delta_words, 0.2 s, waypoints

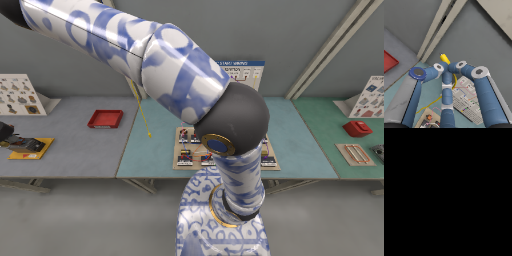R -286 137 475, -23 37 90, 96 -8 27, 0, tips 0 -8 147, 7 4 144, -8 2 144. Base. Head 0 55. Camera 771, 0 82 57, 100 0 0

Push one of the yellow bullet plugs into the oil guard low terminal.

R close 1t500503499i488496492m511498494 B500500500
